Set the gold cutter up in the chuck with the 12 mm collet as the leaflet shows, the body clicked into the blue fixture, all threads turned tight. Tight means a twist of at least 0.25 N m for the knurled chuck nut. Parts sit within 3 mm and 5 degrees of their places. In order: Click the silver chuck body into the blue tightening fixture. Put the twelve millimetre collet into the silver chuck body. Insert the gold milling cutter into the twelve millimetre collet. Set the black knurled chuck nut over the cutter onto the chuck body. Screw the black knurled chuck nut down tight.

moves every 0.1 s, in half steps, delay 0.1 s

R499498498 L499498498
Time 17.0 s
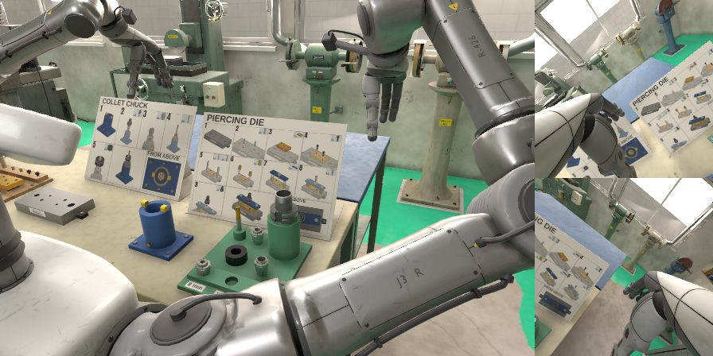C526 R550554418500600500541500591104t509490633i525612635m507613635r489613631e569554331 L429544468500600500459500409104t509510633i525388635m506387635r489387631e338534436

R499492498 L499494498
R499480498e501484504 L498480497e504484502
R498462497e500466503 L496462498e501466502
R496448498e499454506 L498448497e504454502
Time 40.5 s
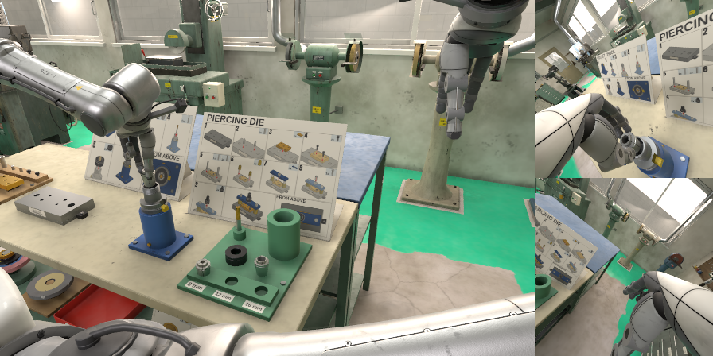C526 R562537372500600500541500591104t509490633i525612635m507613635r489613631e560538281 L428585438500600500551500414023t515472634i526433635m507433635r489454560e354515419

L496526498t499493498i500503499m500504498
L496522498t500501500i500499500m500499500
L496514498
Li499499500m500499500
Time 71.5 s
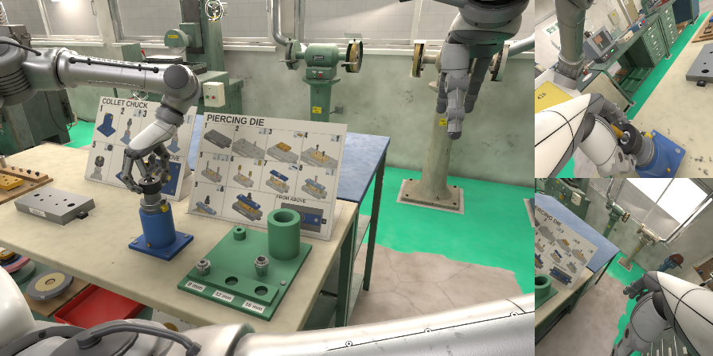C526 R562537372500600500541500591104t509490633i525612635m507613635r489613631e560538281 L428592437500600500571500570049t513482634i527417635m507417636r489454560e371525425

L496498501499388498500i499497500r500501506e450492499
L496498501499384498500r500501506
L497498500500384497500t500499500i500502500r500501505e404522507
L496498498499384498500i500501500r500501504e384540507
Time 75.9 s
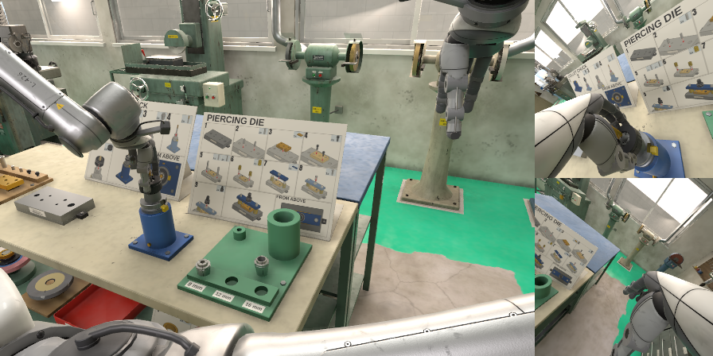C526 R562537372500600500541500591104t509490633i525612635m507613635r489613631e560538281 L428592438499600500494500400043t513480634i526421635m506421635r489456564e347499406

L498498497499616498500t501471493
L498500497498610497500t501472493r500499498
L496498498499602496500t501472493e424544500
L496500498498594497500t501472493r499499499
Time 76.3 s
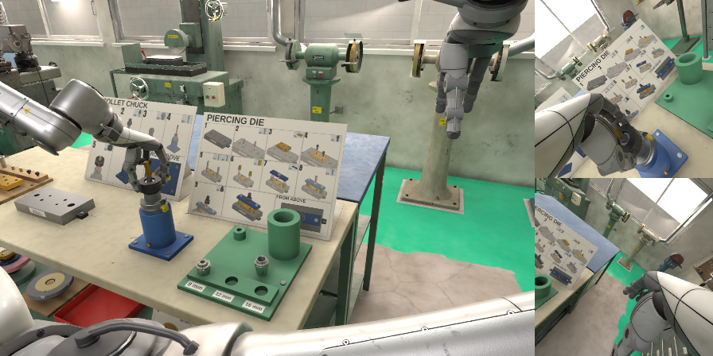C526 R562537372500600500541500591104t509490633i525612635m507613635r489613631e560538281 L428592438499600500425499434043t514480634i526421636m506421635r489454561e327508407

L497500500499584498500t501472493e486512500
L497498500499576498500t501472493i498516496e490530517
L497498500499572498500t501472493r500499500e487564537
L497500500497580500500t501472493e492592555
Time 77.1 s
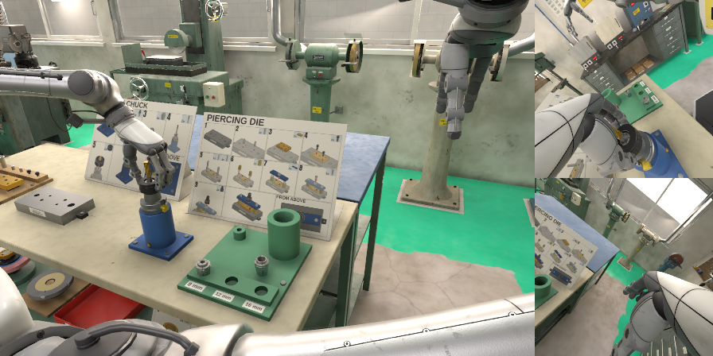C526 R562537372500600500541500591104t509490633i525612635m507613635r489613631e560538281 L428592437500600501415500553043t514480634i526421635m506421635r489453560e328532421

L497498500498616501500t500472493
L499498498498618501500t500472493e611532538
L497498500500616503500t500472493
L497498500500616503500t500472493e613510517
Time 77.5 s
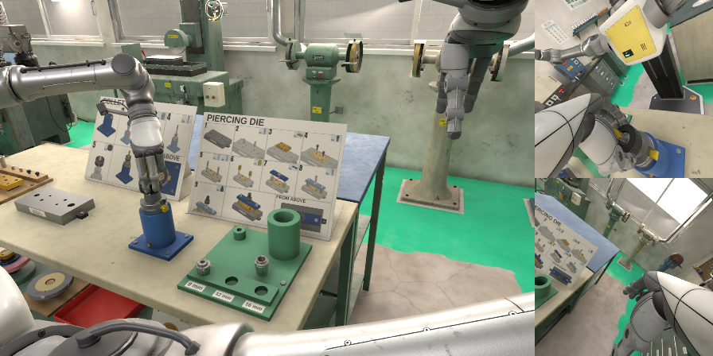C526 R562537372500600500541500591104t509490633i525612635m507613635r489613631e560538281 L428592437502600500472501596043t514480634i526421635m506421635r489453560e343538427

L497498500502616503500t500472493
L499498498502616503500t500472493e595484499
L499498498502616503500t500472493e584450484
L499496498502606503500t499472493e572430473
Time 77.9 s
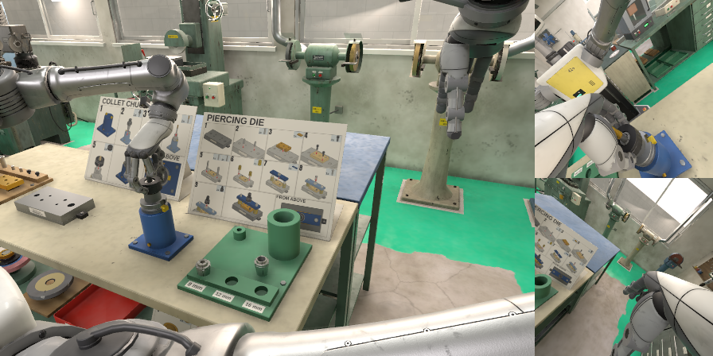C526 R562537372500600500541500591104t509490633i525612635m507613635r489613631e560538281 L428592437502600499560500580043t514480634i526421635m506421635r489453560e365535429

L499496498502586503500t499472493e552432470
L499496498502558503500t499486497i499508498m500507498e537450476
L497496500504528502500t500501500i500501500m500501500
L497498500503502500500i500499500m500499500
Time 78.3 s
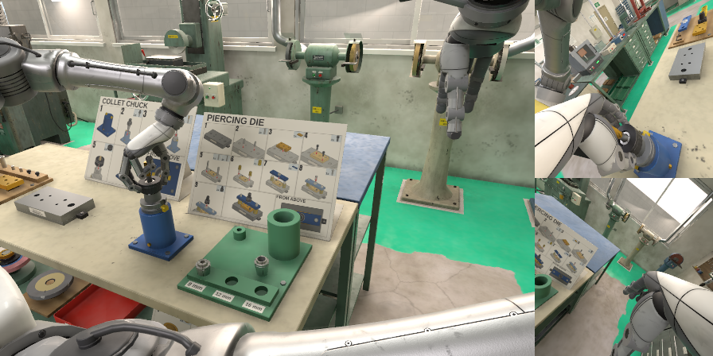C526 R562537372500600500541500591104t509490633i525612635m507613635r489613631e560538281 L428592437501600499589500546044t513481634i526420635m506420635r489453560e371525424

L497498500501482502500t500501500
L499500498501468502500i500499500m500499500
L499500498501458502500t500501500e502500499
L497500500500438500500t499504500i500495500m500496500
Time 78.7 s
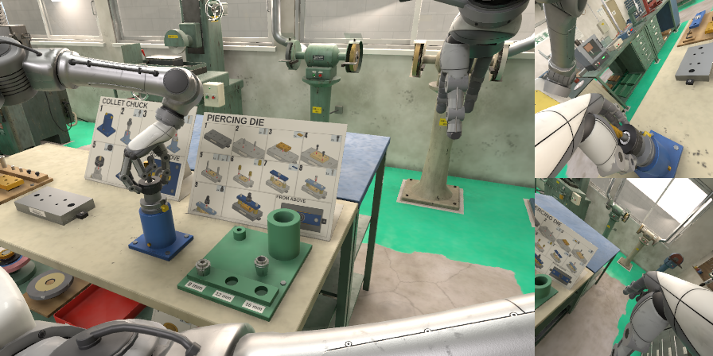C526 R562537372500600500541500591104t509490633i525612635m507613635r489613631e560538281 L428592437500600500578500562048t513482634i526418636m507419635r489453560e371525424

L496498501502412499500t499505500i499493500m500495500r500502505e476496500
L496498501500392500500t500503500r500501505
L496498501499386498500t500501500i499498500r500501506e442492498
L494498499499384498500t500499500i500501500m500499500r500501505e415510505
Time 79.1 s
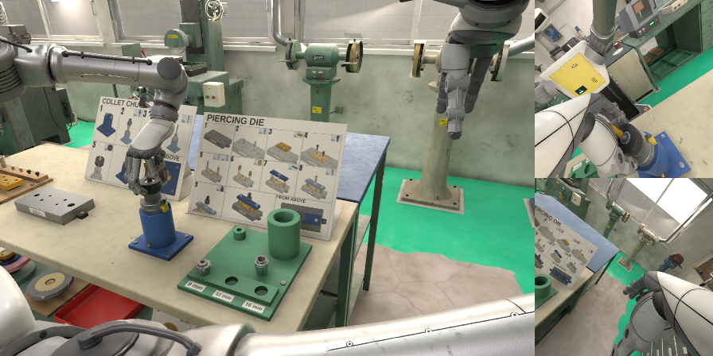C526 R562537372500600500541500591104t509490633i525612635m507613635r489613631e560538281 L428592437499600500529500596057t513486634i525412636m507414635r489454565e366524424

L496498498500384497500r500501505e390532508
L494498499500384497500r501502504e379542503
L496498501499384498500
L497496500500382497500
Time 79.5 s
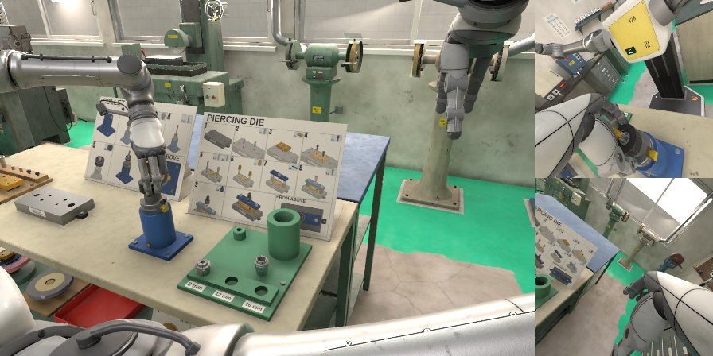C526 R562537372500600500541500591104t509490633i525612635m507613635r489613631e560538281 L428593438498600500440499580056t513486634i526413636m507413635r489457571e340527423

L498496497500384497500e416456452
L498496497502390496500
L496498498502400496500e466428443
L496498498502410496500
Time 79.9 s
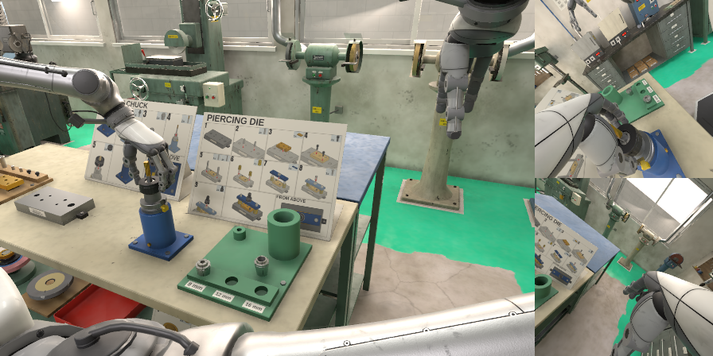C526 R562537372500600500541500591104t509490633i525612635m507613635r489613631e560538281 L428593438498600499401498514056t513486634i526413636m507413635r490457571e327515412

L498498497502428496500
L499498496503446498500e545410446
L499498498502454499500e560412447
L498496497502458499500e542444463
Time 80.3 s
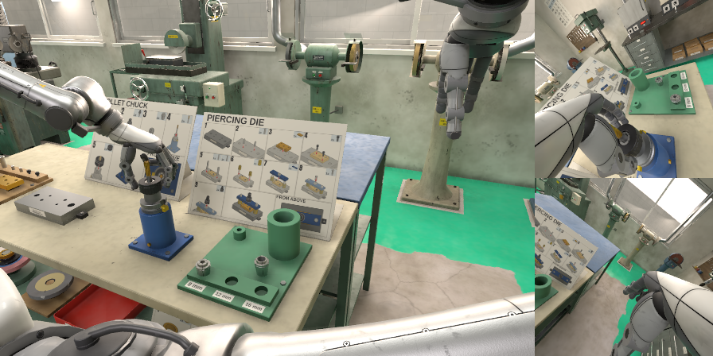C526 R562537372500600500541500591104t509490633i525612635m507613635r489613631e560538281 L429592438500600499405500470056t513486634i526413636m507413635r490457571e334498401

L495498493501458502500e498498497
L494502495501440502500e461552535
L494500502502410499500e467572553
L497498502502390496500
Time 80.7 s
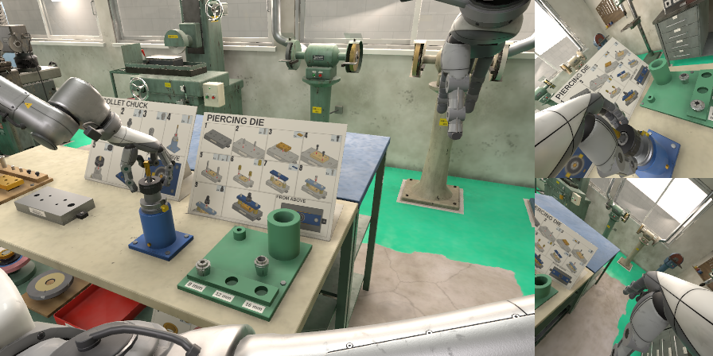C526 R562537372500600500541500591104t509490633i525612635m507613635r489613631e560538281 L428593437499600499427499431056t513486634i526413636m507413635r490457571e330503404

L500496500502384499500
L504496495501384502500
L503498493501384502500e633454491
L498500497501384502500
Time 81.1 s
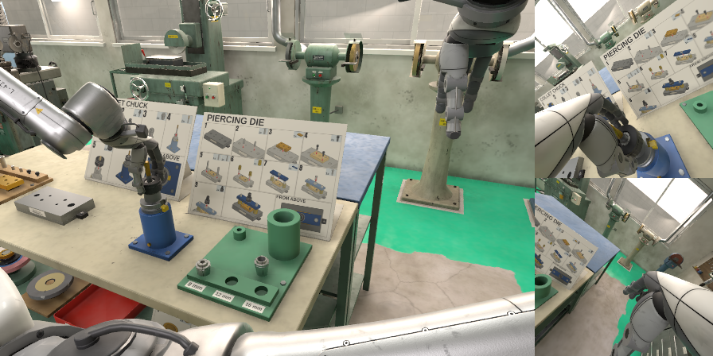C526 R562537372500600500541500591104t509490633i525612635m507613635r489613631e560538281 L428592438501600499492499400056t513486634i526413636m507413635r490457571e342501407

L496498498500384503500e638468480
L496498498500384503500
L498498497500386503500
L498500494498402504500t501496500i500504500m500504500
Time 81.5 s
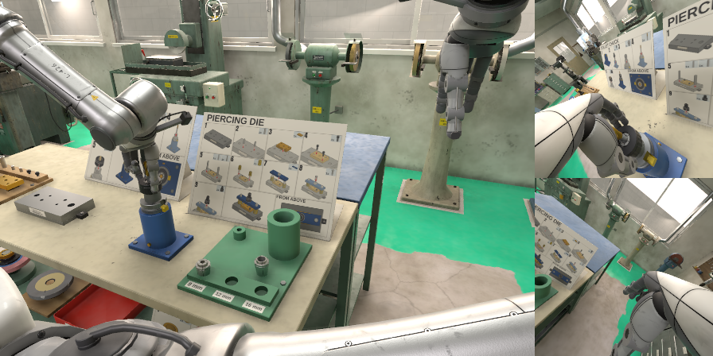C526 R562537372500600500541500591104t509490633i525612635m507613635r489613631e560538281 L428592438502600500568499427056t513486634i526413636m507413635r490457571e367494403

L499500496498426504500t501495500i500505500m500505500e571510496
L499500496498456501500i500505500m500505500
L498498497498482501500t501496500i500505500m500505500
Lt500501500i500505500m500505500
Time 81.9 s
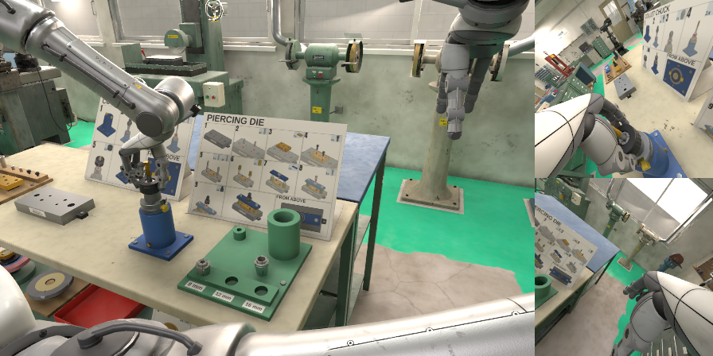C526 R562537372500600500541500591104t509490633i525612635m507613635r489613631e560538281 L428592438501600500594500465047t513482634i526418636m507418636r490457571e381495402

Lt500494499i500503499m500503499
L498500497500500500500t501482497i499507499m500506498r500500497
L498500497500516500500t502472493i498511497m500511496
L498498497500540500500t502471493i498513497m500512496r500500497
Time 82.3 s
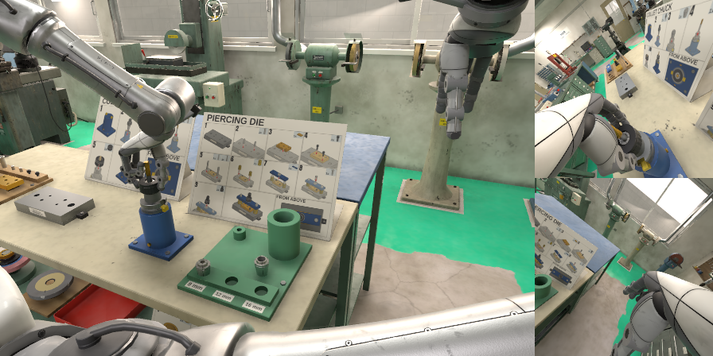C526 R562537372500600500541500591104t509490633i525612635m507613635r489613631e560538281 L428592437500600500592500461044t514479634i526420635m507420635r490457569e381495402

L496498498500570500500t502471493i498516497m500515496r500500497
L496498501499596498500t502472493r500500497
L496498501500612497500t502472493r500500497e404500510
L497498500500616497500t502471493m500514496r500500497
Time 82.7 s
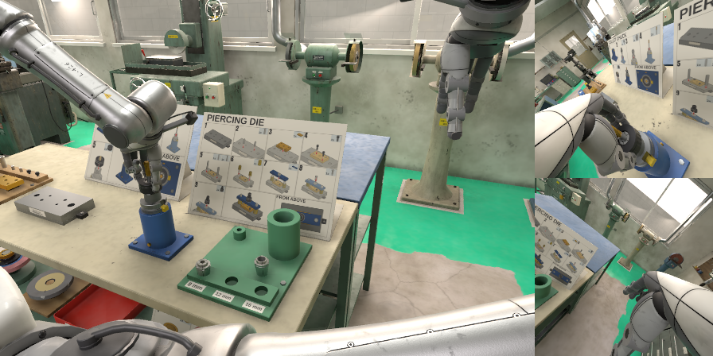C526 R562537372500600500541500591104t509490633i525612635m507613635r489613631e560538281 L428592438499600499561500421043t514480634i526421635m507421635r490457566e372494403

L496498498500616497500t502471493i499514497m500513496r500499497
L497498500499616498500t502471493r500499497e367542521
L497498500499618498500t502470493i498514497
L498498497500618497500t502470492r499499498
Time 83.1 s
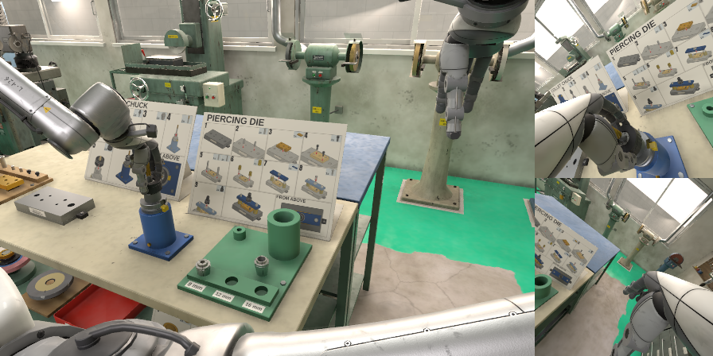C526 R562537372500600500541500591104t509490633i525612635m507613635r489613631e560538281 L428592438499600499483499402043t514480634i527421635m507421635r490456562e347499406

L496498498499612496500t502470492e397562507
L496498498499602496500t502471492r499498499
L496498498499594498500t502471493
L497498500499584498500t502471493e489504498
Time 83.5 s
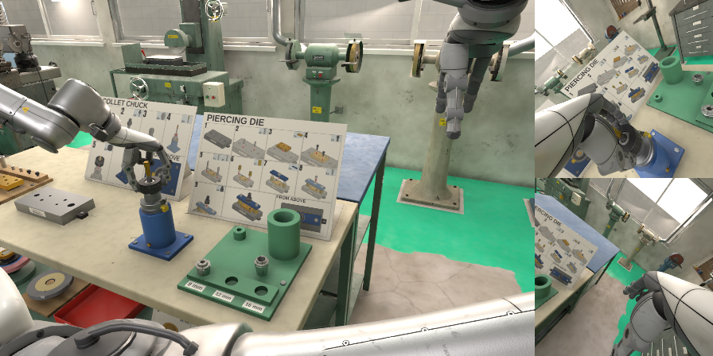C526 R562537372500600500541500591104t509490633i525612635m507613635r489613631e560538281 L428592437499600500414499448043t514479634i526420636m507420635r489454560e326509407

L498498501500576497500t502472493e490530517
L498498501500574497500t502471493e485566538
L498500501500582500500t502471493e491596556
L498498501497592500500t502471493
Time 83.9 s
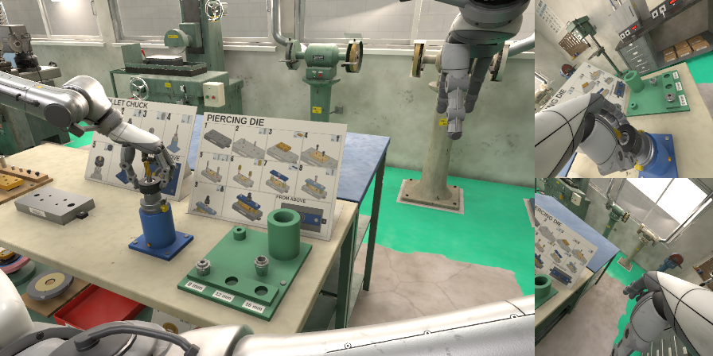C526 R562537372500600500541500591104t509490633i525612635m507613635r489613631e560538281 L428592437499600501400500493043t514479634i526420636m507420635r489454560e323515410

L497498500497604500500t502471492
L499498498497612500500t502472492
L499498498497616500500t502472492
L499498498497618500500t502472492e604546549
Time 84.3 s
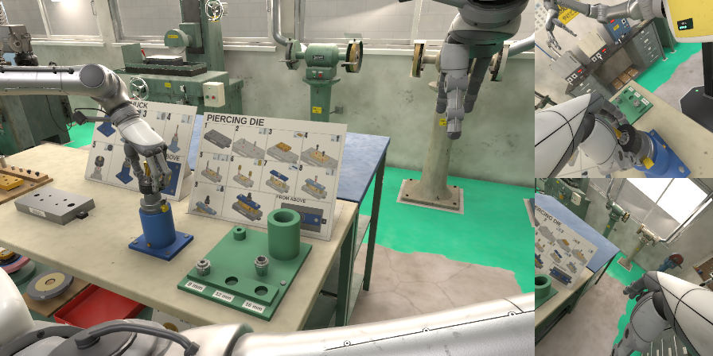C526 R562537372500600500541500591104t509490633i525612635m507613635r489613631e560538281 L428592437500600501429500571043t514479634i526420636m507420636r489454560e333534424

L499498498498618501500t502472492
L500498497500616503500t502472492e616522528
L499498498501616502500t502472492e612504516
L498496497501618502500t502472493
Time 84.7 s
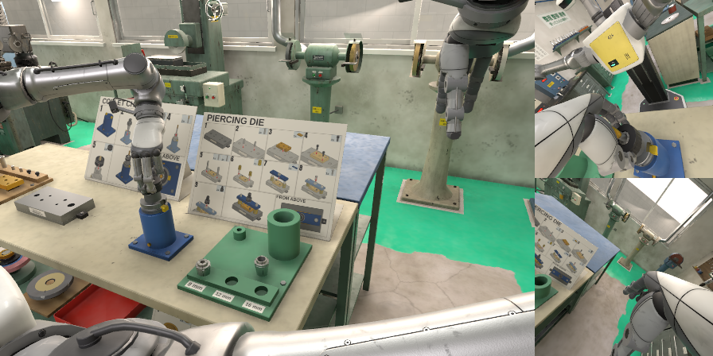C526 R562537372500600500541500591104t509490633i525612635m507613635r489613631e560538281 L428593438501600500494500600043t514479634i526420636m507420636r489454561e349539429

L498496497501618502500t502472493e593486500
L499498498501616502500t502471493e584452484
L499496496502602503500t502472493e569430473
L498496497502584503500t502473493e551434471
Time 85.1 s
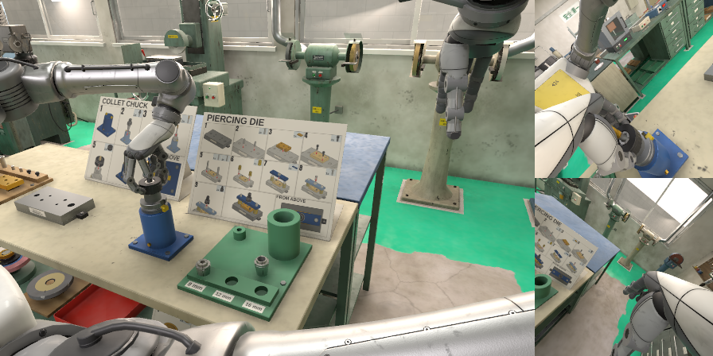C526 R562537372500600500541500591104t509490633i525612635m507613635r489613631e560538281 L428593437501600499575500566043t514479634i526420636m507420636r489454560e368531427

L498496497501556502500t501487498i499507499m500506498e531454478
L498496497501526502500t500499500i500499500m500499500
L498498497503500500500t500501500
L499498498503482500500i500499500m500499500
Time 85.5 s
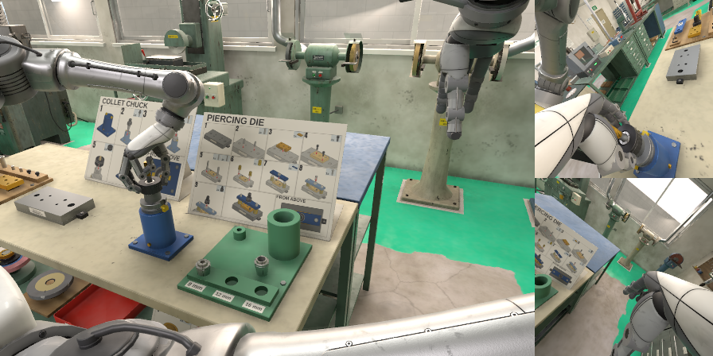C526 R562537372500600500541500591104t509490633i525612635m507613635r489613631e560538281 L428593437500600500588500547046t513481634i526419636m507419636r489454560e372525424

L498500497500468500500i500499500m500499500e504500499
L497500500500456500500t500501500i500499500m500499500
L497498500500436500500t499505500i499495500m500495500r500501501
L496500501500408500500t499506500i499495500m500495500r500502505e474498501
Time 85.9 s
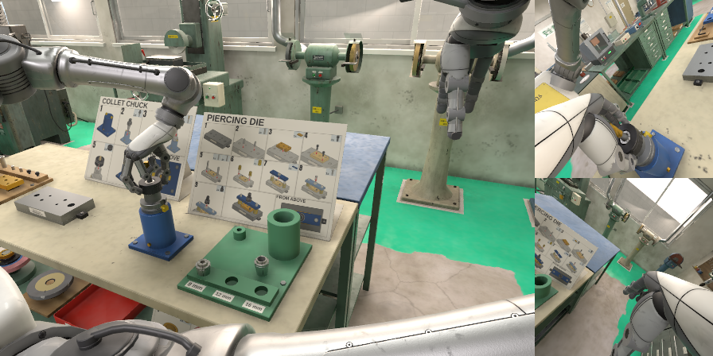C526 R562537372500600500541500591104t509490633i525612635m507613635r489613631e560538281 L428593437500600500574500567048t513482634i526418636m507418636r489454561e371524424

L494500499499390498500t499503500r501503507
L496498501499384498500r501502507e437492498
L497498500499384498500t500499500r500501506e412514504
L497496500500384497500t500499500e388540509
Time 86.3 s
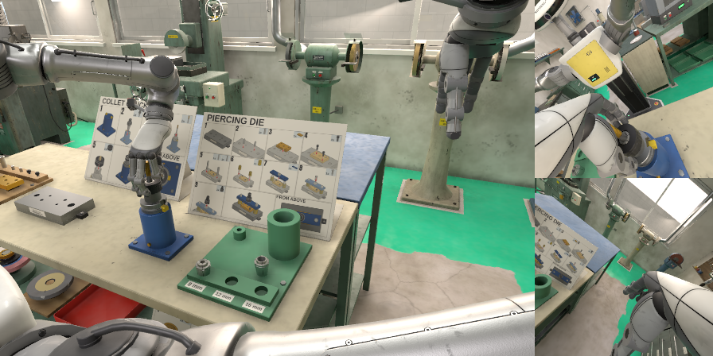C526 R562537372500600500541500591104t509490633i525612635m507613635r489613631e560538281 L429593437499600500495500600057t513486634i525413636m507413636r489457569e357523424

L494498499500384497500e378544501
L494496499500384497500
L496496498500384497500
L498496497500384497500e421452451
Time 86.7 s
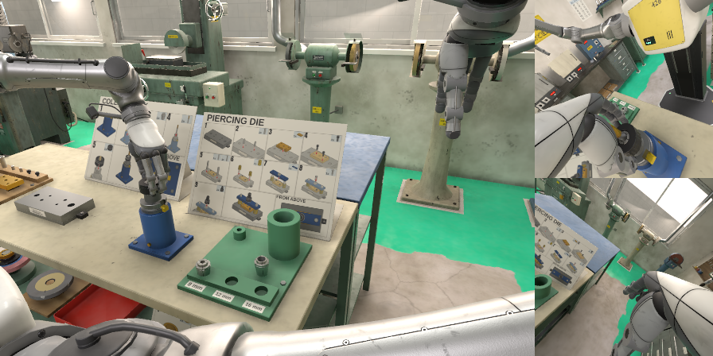C526 R562537372500600500541500591104t509490633i525612635m507613635r489613631e560538281 L428593438498600500423498564056t513485634i525413636m507413636r489457571e335526421

L498498497502392496500
L499496498502402496500e471424442
L499498498502412496500
L498496497502432496500e525408443
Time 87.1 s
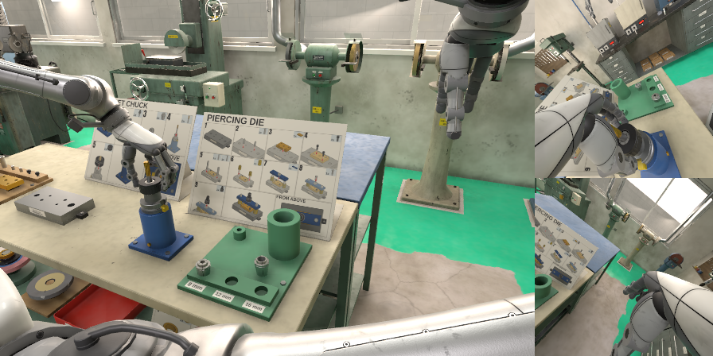C526 R562537372500600500541500591104t509490633i525612635m507613635r489613631e560538281 L428593438499600499400499504056t513485634i525413636m507413636r489457571e327515412

L499496496503450498500
L498498497503460498500e559416448
L496498498503462500500e546442462
L494498495500464500500
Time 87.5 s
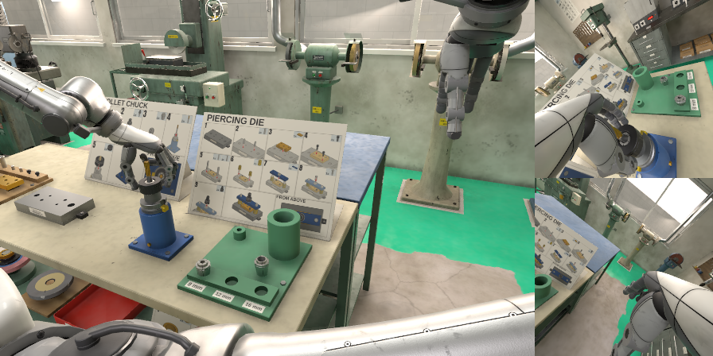C526 R562537372500600500541500591104t509490633i525612635m507613635r489613631e560538281 L429593438500600500406500465056t513485634i525413636m507413636r489457571e337494399

L495500493500458500500e467536523
L496502498500432500500e452574549
L497500502502402499500e479572557
L498496501502386499500
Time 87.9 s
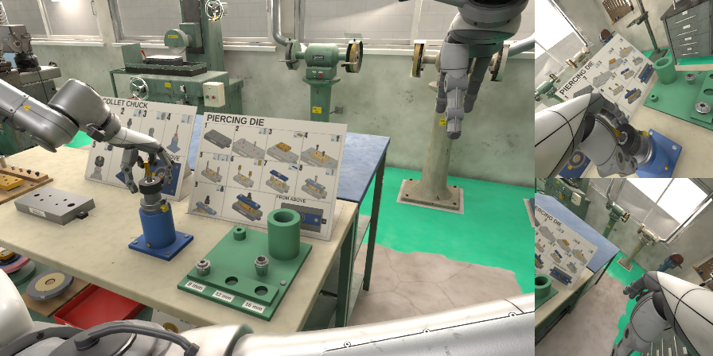C526 R562537372500600500541500591104t509490633i525612635m507613635r489613631e560539281 L428593438499600499433499425056t513485634i525413636m507413636r489457571e331505406

L500496497502384499500
L502498496501386502500
L499498496501386502500e636456491
L498498497501384502500
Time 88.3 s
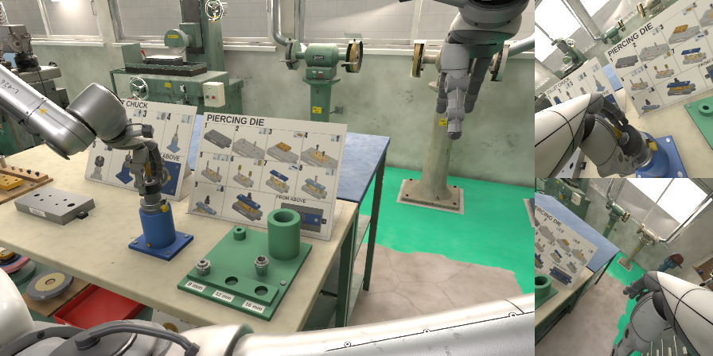C526 R562537372500600500541500591104t509490633i525612635m507613635r489613631e560538281 L428593438501600499499499400056t513485634i525413636m507413636r489457571e344501408

L496498498501384504500e636474481
L498500497498384504500
L499500496498388504500t500498500i500502500m500502500
L498500494500410503500t501495500i500505500m500506500
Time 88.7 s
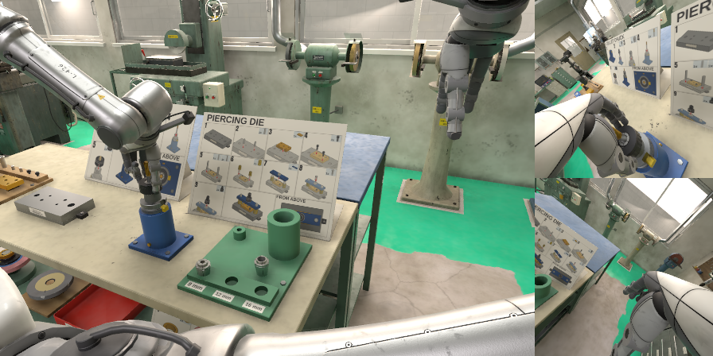C526 R562537372500600500541500591104t509490633i525612635m507613635r489613631e560538281 L428593438502600500573499432056t513485634i525413636m507413636r489457571e369496405

L498500494500438503500e558508495
L497498495498468501500t501495500i500505500m500506500
L498498497498488501500t500501500i500506500m500506500
Lt500501500i500506500m500501500
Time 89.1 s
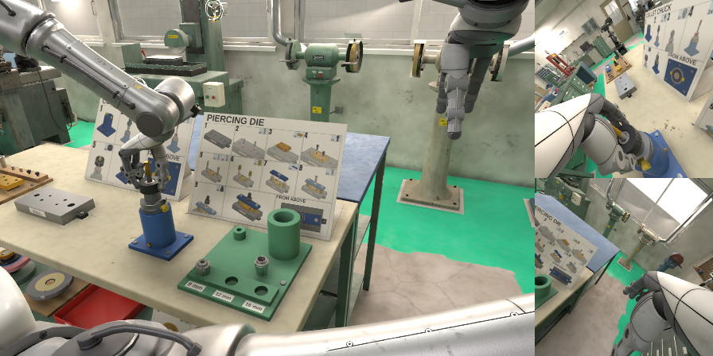C526 R562537372500600500541500591104t509490633i525612635m507613635r489613631e560538281 L428592437501600500594500465047t513481634i526418636m507419636r489457571e380497404

Lt500494499i500503499m500504498
L499500498500504500500t501481497i499508498m500509497r500499498
L499500498500526500500t503469493i498514497m499515495r501500497
L497498500500552500500t503464489i498519495m499518493
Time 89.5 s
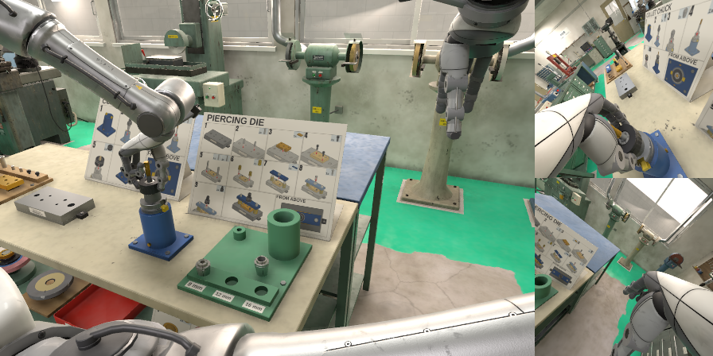C526 R562537372500600500541500591104t509490633i525612635m507613635r489613631e560538281 L428593438500600500593500463044t514480634i526420635m507420635r489456570e380497404

L497498500499582498500t503465489r500500497
L497498500499602498500t503464489i498521495m500520494r500500497e418496509
L497498500500614500500t503464489i498520495r500500497
L497498500502616499500t503464489r500499497
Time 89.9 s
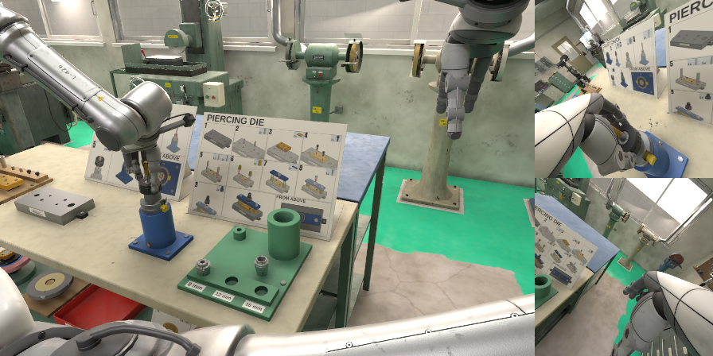C526 R562537372500600500541500591104t509490633i525612635m507613635r489613631e560538281 L428593438499600500545500411042t514480634i526422635m506421635r489457565e364496405

L497498500500616497500t503463488r500499497e371534519
L496498498498616497500t503463488r500499497
L496498498499616498500t503463488r500499497e375550508
L497498500500614497500t503463488
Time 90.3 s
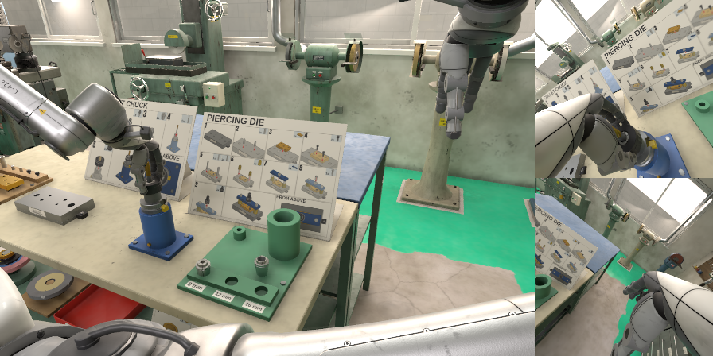C526 R562537372500600500541500591104t509490633i525612635m507613635r489613631e560538281 L428593438499600500474499403042t514479634i526421635m507421636r489455562e344501408

L496498498499606496500t503463488r500499499e419534494
L496498498498598497500t503463488r500498499
L497498500497588500500t503463488
L497498500499576498500t503464488e496506501
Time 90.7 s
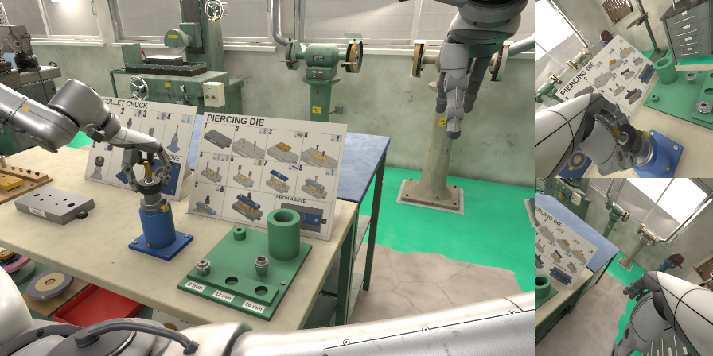C526 R562537372500600500541500591104t509490633i525612635m507613635r489613631e560538281 L428593437499600500411499454042t514479634i526421635m507421636r489453560e327506406

L498498501499568498500t503464488e487542524
L498498501499570498500t503463488e481578546
L497498500497580500500t503463488e489600560
L497498500498590501500t503463488
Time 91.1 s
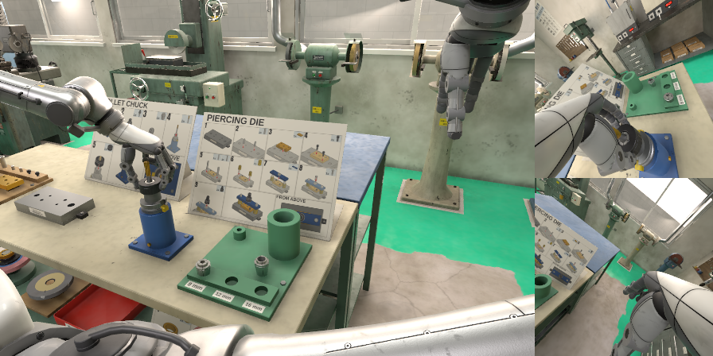C526 R562537372500600500541500591104t509490633i525612635m507613635r489613631e560538281 L428593437500600501400500504042t514479634i527421635m507421636r489453560e323520413

L497498500497602500500t502463488
L499498498497610500500t502463488
L499496498498614501500t502463488e590554554
L499496498498616501500t502463488
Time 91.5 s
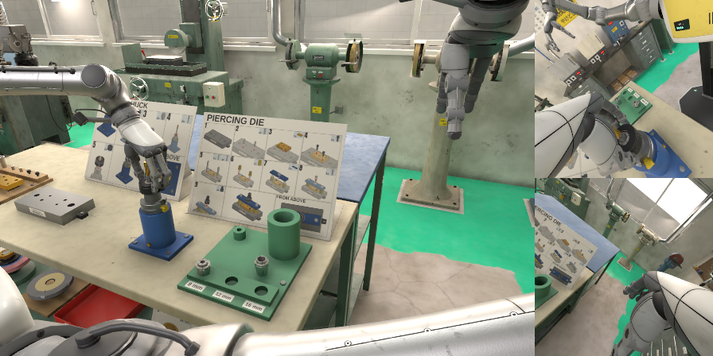C526 R562537372500600500541500591104t509490633i525612635m507613635r489613631e560538281 L428593437501600501424500565042t514479634i527421635m507421636r489453560e329531421

L499496498498616504500t502464489e613532537
L499496498500616503500t502463488m500519493
L499496498500602503500t502463488e599508515
L499496498500582503500t502463488
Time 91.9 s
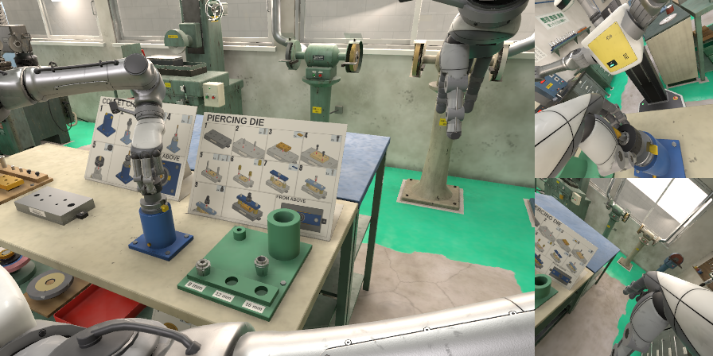C526 R562537372500600500541500591104t509490633i525612635m507613635r489613631e560538281 L428593437502600500503500600042t514479634i527421635m507421636r489453560e353539429

L499496498502550503500t502463488e553496502
L499496498502522503500t502463488
Lt502463488
Lt502463488
